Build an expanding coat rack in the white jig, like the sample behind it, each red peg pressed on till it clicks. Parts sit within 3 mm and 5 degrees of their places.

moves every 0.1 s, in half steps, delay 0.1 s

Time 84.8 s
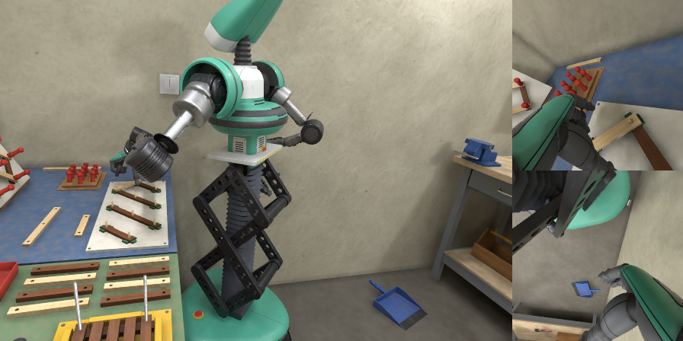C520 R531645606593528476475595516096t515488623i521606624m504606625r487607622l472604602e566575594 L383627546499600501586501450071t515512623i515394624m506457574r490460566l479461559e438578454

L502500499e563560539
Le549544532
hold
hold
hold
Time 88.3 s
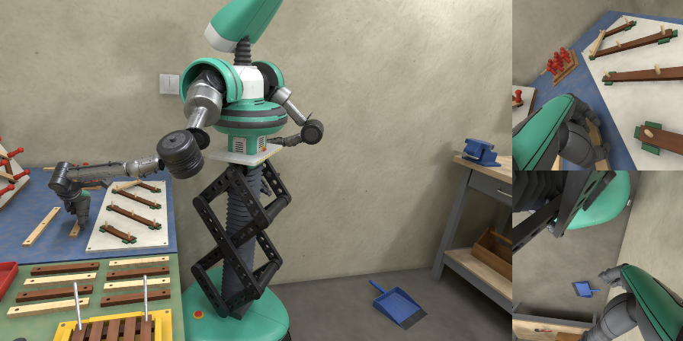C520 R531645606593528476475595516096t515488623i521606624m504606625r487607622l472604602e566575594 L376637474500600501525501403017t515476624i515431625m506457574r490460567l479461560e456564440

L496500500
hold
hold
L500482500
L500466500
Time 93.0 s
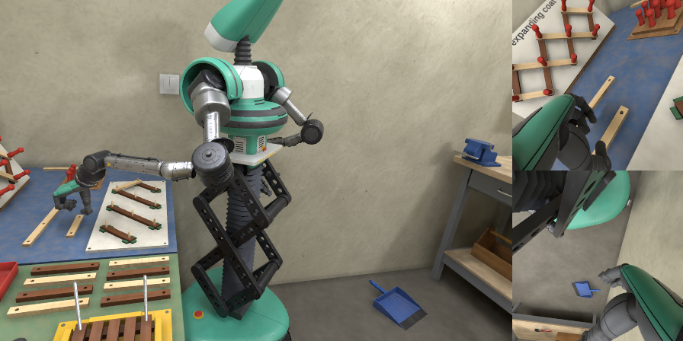C520 R531645606593528476475595516096t515488623i521606624m504606625r487607622l472604602e566575594 L372629471499600500599501484019t517478606i517431607m506456574r490459566l478460560e478573447

L497504499500460500500r500501500l500501500
L496504500500460500500t500498500m500501500
L497506499500460500500
L497510499500464500500
L497512499500470500500
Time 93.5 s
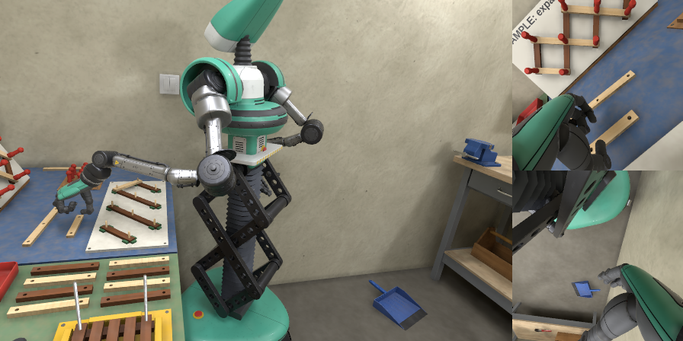C520 R531645606593528476475595516096t515488623i521606624m504606625r487607622l472604602e566575594 L371630471498600500598502519017t517476606i517430607m506457574r490460566l478461560e479583456

L498508501
hold
L500500500498500501500
hold
hold
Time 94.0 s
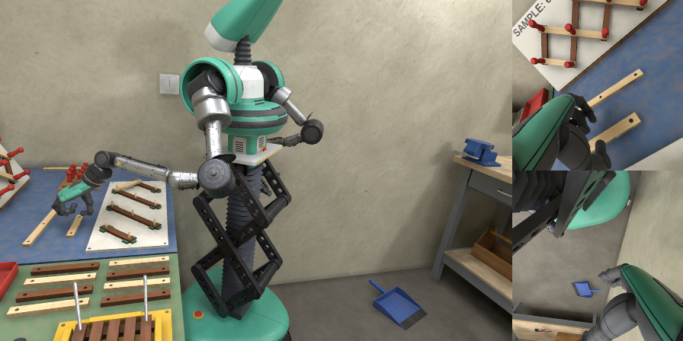C520 R531645606593528476475595516096t515488623i521606624m504606625r487607622l472604602e566575594 L371631471498600500596502526017t517476606i517430607m506457574r490460566l478461560e479585458

L498518501499502498500
L496534500
L496540500
L498536501500502500500
L500530500
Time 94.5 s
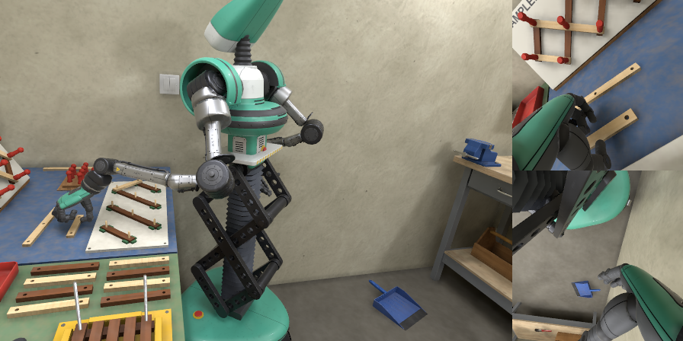C520 R531645606593528476475595516096t515488623i521606624m504606625r487607622l472604602e566575594 L370639471499600499597501525017t517476606i517430607m506457574r490460566l478461560e478587460

L500520500
L500510500
hold
hold
Lt500498500i500502500
Lt500496500i500504500
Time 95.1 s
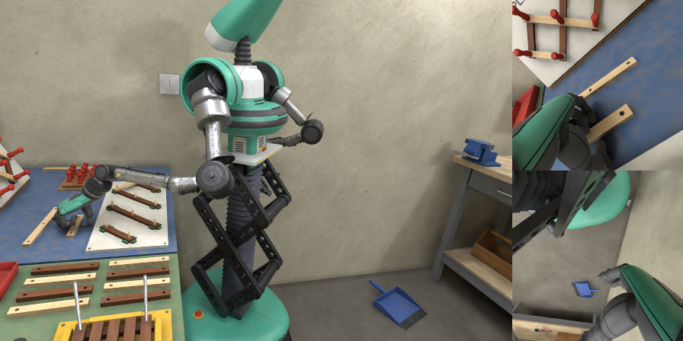C520 R531645606593528476475595516096t515488623i521606624m504606625r487607622l472604602e566575594 L370641471499600499597502524017t517475606i517430607m506457574r490460566l478461560e478587460

Li500505500
Lt501497500i501505500
Lt501498500i501505500
Li501505500
Lt500498500i500504500
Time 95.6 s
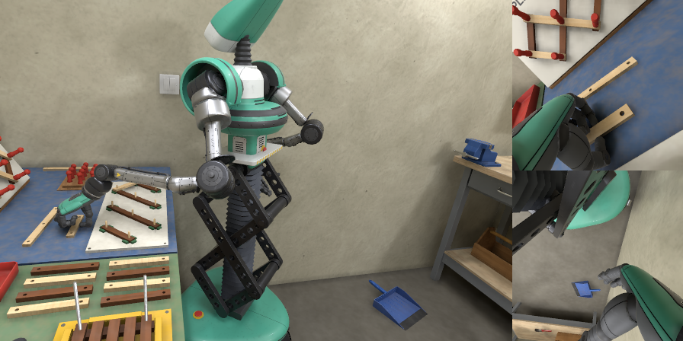C520 R531645606593528476475595516096t515488623i521606624m504606625r487607622l472604602e566575594 L370641471499600499597502524009t518471606i518438608m506457574r490460566l478461560e478587460

Lt500501500i499500500
Lt500499499i500501499m500500498r500499499l501499499
Lm500500497r500500497l501499497
Lt500497499i500503499m500500497
L500496500m500500497r500500497
L500490500m500500497r500500497l500500498
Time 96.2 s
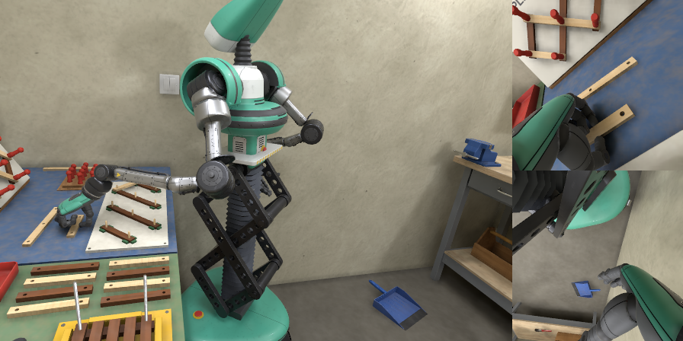C520 R531645606593528476475595516096t515488623i521606624m504606625r487607622l472604602e566575594 L370641471499600499597502524007t518470606i518438608m506457571r490460563l479460557e478587460

L500484500i501503499m500500497r500499498
L500478500l500499498
L500474500m500499498r499499499
L500476500
L500486500
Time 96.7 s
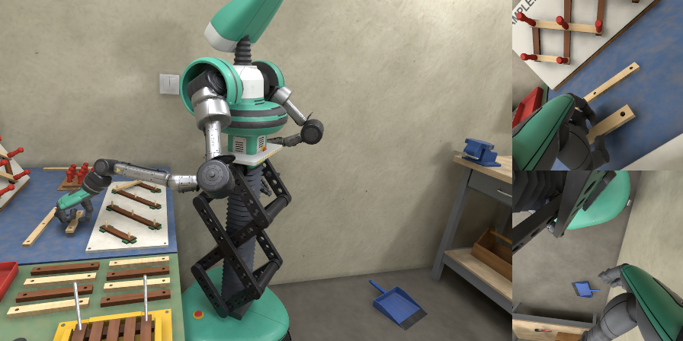C520 R531645606593528476475595516096t515488623i521606624m504606625r487607622l472604602e566575594 L370636471498600499597502525007t518469606i518438608m506456567r490459560l479459555e478586459

L498494501
hold
hold
L509480500502502499500
L521462499502508499500
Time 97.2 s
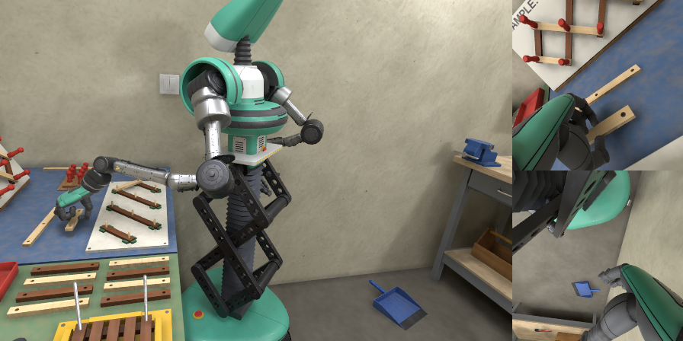C520 R531645606593528476475595516096t515488623i521606624m504606625r487607622l472604602e566575594 L371634471499600500597501524007t518469606i518438608m506456567r490459560l478459555e478586459

L548462495500520500500
L575476491500530500500
L591486490500534500500
L592490489501536497500e590444503
L592494489501538497500e589460528
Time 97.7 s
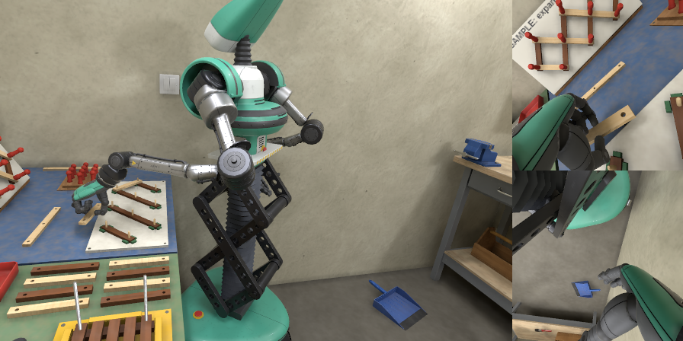C520 R531645606593528476475595516096t515488623i521606624m504606625r487607622l472604602e566575594 L389628469499600500600501499007t518469606i518438608m506456567r490459560l478459555e496573455

L592494489502538499500e586466541
L593494491500536500500e577450532
L593494491502536499500e567452534
L592496489501536497500e560462542
L588498489501536497500e551478551
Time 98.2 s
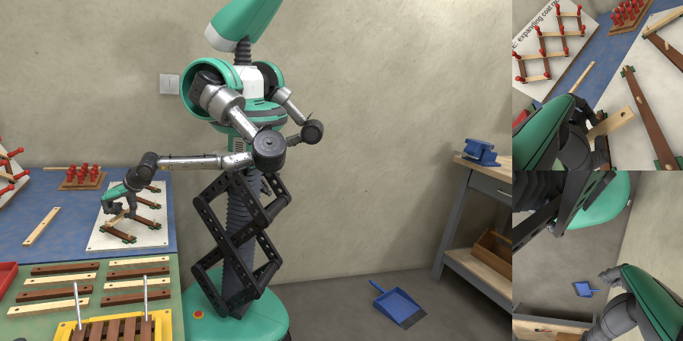C520 R531645606593528476475595516096t515488623i521606624m504606625r487607622l472604602e566575594 L413626467500600501594500467007t518469606i518438608m506456567r490459560l478459555e516562465

L570506493502528499500e534490544
L547512497502520499500e520500533
L524516500e505510520
L508510498501504497500e500516513
L502506499
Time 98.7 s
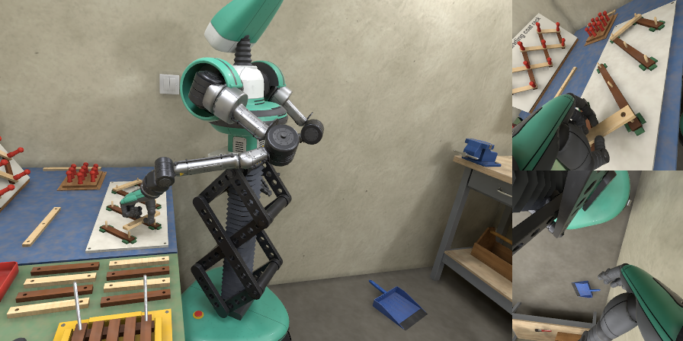C520 R531645606593528476475595516096t515488623i521606624m504606625r487607622l472604602e566575594 L423628465500600501588500453007t518469606i518438608m506456567r490459560l478459555e521562473

hold
hold
hold
L499500503504502498500e495512504
L495502504505502497500e494518505
L495502504506504499500e491520504
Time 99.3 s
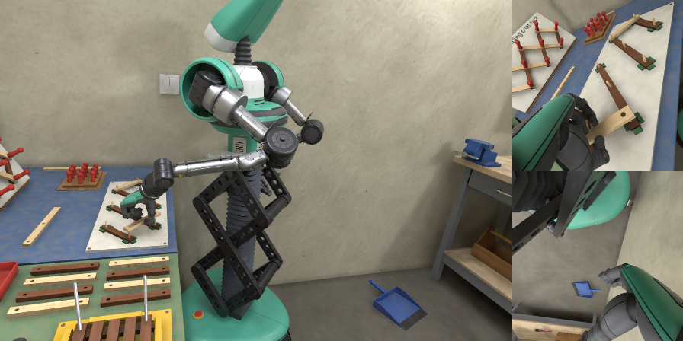C520 R531645606593528476475595516096t515488623i521606624m504606625r487607622l472604602e566575594 L423629466502600503588500452007t518469606i518438608m506456567r490459560l478459555e520565474

L495504504506504499500e490518503
L497506504
L498508501
L502512499
L500512500
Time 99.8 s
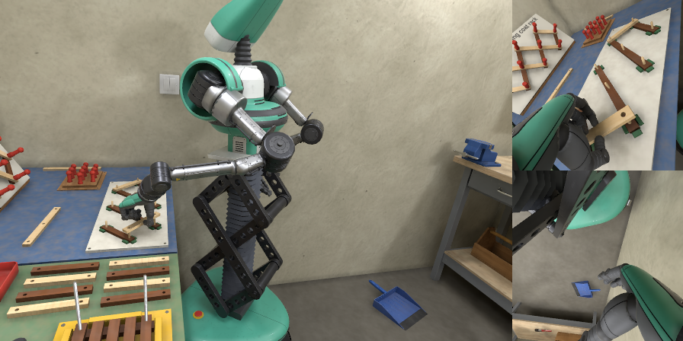C520 R531645606593528476475595516096t515488623i521606624m504606625r487607622l472604602e566575594 L423631466502600506587501450007t518469606i518438608m506456567r490459560l478459555e519567474

L500510500
L498510501
L501510502
L501512502
L500512500
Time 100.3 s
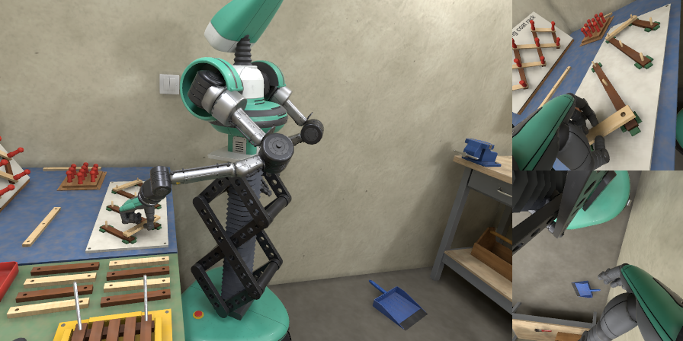C520 R531645606593528476475595516096t515488623i521606624m504606625r487607622l472604602e566575594 L423634467502600506587501450007t518469606i518438608m506456567r490459560l478459555e518568475

L500510500
L500510500
L500510500
L500512500
L500510500
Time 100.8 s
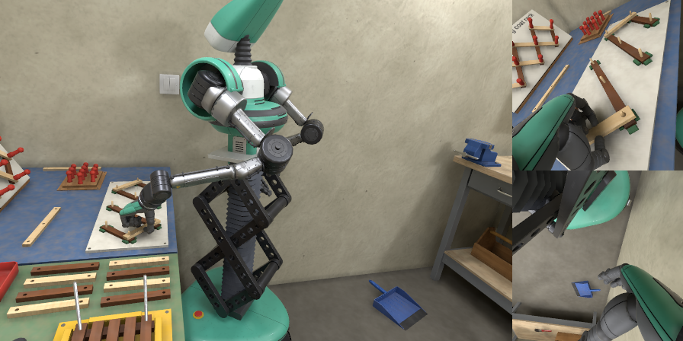C520 R531645606593528476475595516096t515488623i521606624m504606625r487607622l472604602e566575594 L423637467502600506587501450007t518469606i518438608m506456567r490459560l478459555e518570475

L500506500
L500498500
hold
hold
hold
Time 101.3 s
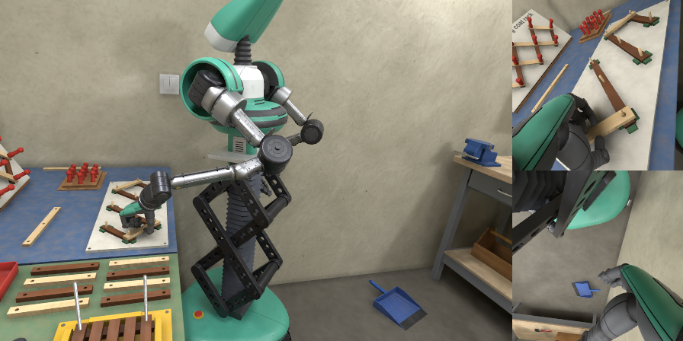C520 R531645606593528476475595516096t515488623i521606624m504606625r487607622l472604602e566575594 L423637467502600506587501450007t518469606i518438608m506456567r490459560l478459555e518570475

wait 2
Li500502499
Lt500500499i500501500
Lt500501500i500499500
Lt500502500i500498500
Lt500503500i500498499
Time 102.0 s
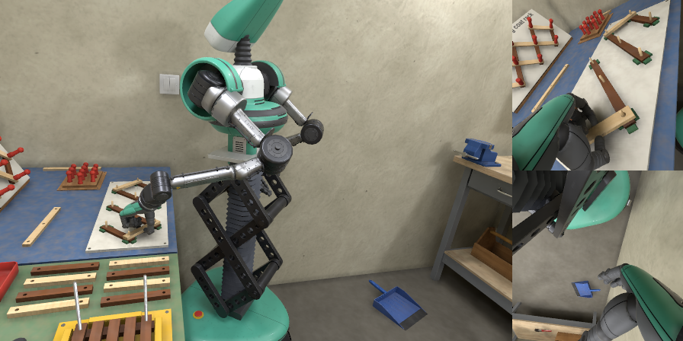C520 R531645606593528476475595516096t515488623i521606624m504606625r487607622l472604602e566575594 L423637467502600506587501450009t518470606i518437608m506456567r490459560l478459555e518570475

Li500498500
L495488498t499505500i499494500m500500501r500500501l500500501
L485468496t499503500m500501504r500500502l500501502
L467450491m500501505r500501503l501502503
L444444485m500500505r500501503l501502503
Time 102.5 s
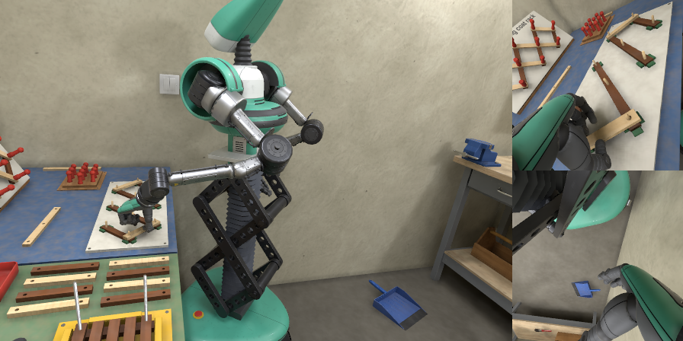C520 R531645606593528476475595516096t515488623i521606624m504606625r487607622l472604602e566575594 L420631466502600506587501450017t517475606i517431608m506457570r490459562l478460556e516569472

L434448483r500501503
L443458483m500500502l500500502
L464472489r500500502
Lr500499501
L496496500
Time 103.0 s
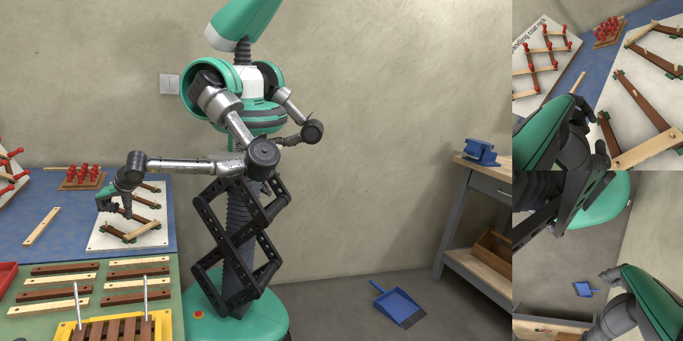C520 R531645606593528476475595516096t515488623i521606624m504606625r487607622l472604602e566575594 L408622463503600506587501450017t517475606i517430608m506457574r490460566l478461559e508571463

hold
hold
B500500497
B501498487
B501496473
